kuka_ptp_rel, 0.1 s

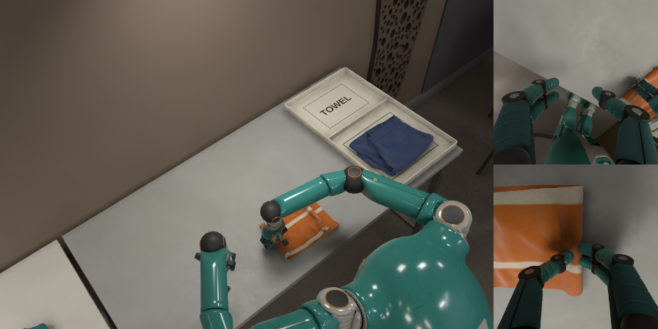R joints 117 10 -79 66 84 -90 -10, 490 139 816, 8 -10 -99, 0 100 -10, 6, tips 0 -11 144, 12 12 144, -12 12 145. L joints 105 111 -69 116 -67 88 -24, 405 386 959, 0 -10 -99, 57 -82 8, 49, tips 0 34 145, 12 -33 147, -12 -33 147. Torso joints 384. Base. Camera -257 657 2367, 55 -32 -77, -57 -82 -7

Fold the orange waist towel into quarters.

R: PTP_REL {A1 0.00, A2 0.02, A3 0.01, A4 0.08, A5 -0.01, A6 -0.01, A7 0.06}
R: GRIP(0.0)
R: SET_thumb({thumb_x 0.0, thumb_y 5.6, thumb_z -4.0})
R: SET_index({index_x 0.0, index_y -5.0, index_z -2.0})
R: SET_middle({middle_x 0.0, middle_y -4.7, middle_z -2.1})
L: PTP_REL {A1 0.01, A2 0.04, A3 0.01, A4 0.05, A5 0.01, A6 -0.01, A7 0.01}
L: GRIP(49.5)
